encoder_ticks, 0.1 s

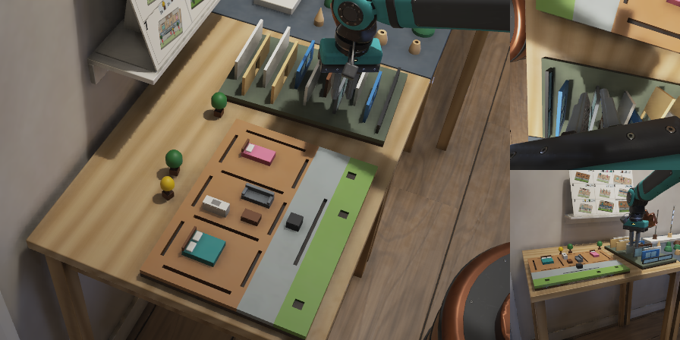R joints 27 0 111 -1 67 54, 579 -270 851, 2 -4 -100, 99 17 1, 18. Camera 702 810 1830, 2 -66 -75, -99 -9 5
2355,2050,3313,2032,2806,2661,18

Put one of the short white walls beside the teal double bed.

2413,2055,3302,2036,2823,2733,18
